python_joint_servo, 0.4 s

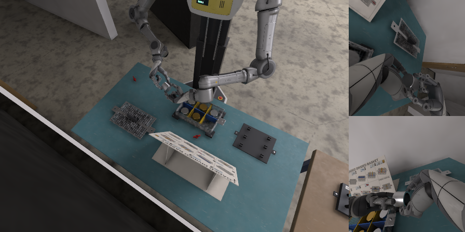R joints 1 45 -52 117 -30 -36 135, 497 -126 995, 35 75 -56, 91 -42 1, 29, tips 13 18 134, 16 78 136, 7 48 68, -11 47 60. L joints 25 25 -47 97 83 -43 75, 509 -92 989, -42 -91 3, -63 32 71, 22, tips 14 -25 134, 17 -79 135, 7 -47 73, -11 -44 65. Torso joints 922. Base. Camera 1093 223 1843, -44 -22 -87, -39 92 -3
right.servo_j([0.024, 0.780, -0.913, 2.048, -0.531, -0.636, 2.364])
right.gripper.move(0.029)
right.move_thumb(0.013, 0.018, 0.134)
right.move_index(0.016, 0.078, 0.136)
right.move_middle(0.007, 0.048, 0.068)
right.move_ring(-0.011, 0.047, 0.060)
left.servo_j([0.441, 0.428, -0.824, 1.689, 1.456, -0.759, 1.308])
left.gripper.move(0.022)
left.move_thumb(0.014, -0.025, 0.134)
left.move_index(0.017, -0.079, 0.135)
left.move_middle(0.007, -0.047, 0.073)
left.move_ring(-0.011, -0.044, 0.065)
torso.move(0.922)
base.move(0.000, 0.000, 0.000)

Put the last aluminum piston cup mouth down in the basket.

right.servo_j([-0.013, 0.875, -0.876, 2.072, -0.496, -0.594, 2.361])
right.gripper.move(0.039)
right.move_thumb(0.012, 0.012, 0.134)
right.move_index(0.016, 0.088, 0.136)
right.move_middle(0.007, 0.047, 0.077)
right.move_ring(-0.011, 0.043, 0.068)
left.servo_j([0.481, 0.486, -0.812, 1.692, 1.434, -0.794, 1.347])
left.gripper.move(0.007)
left.move_thumb(0.018, -0.059, 0.122)
left.move_index(0.021, -0.044, 0.123)
left.move_middle(0.007, -0.047, 0.069)
left.move_ring(-0.011, -0.045, 0.061)
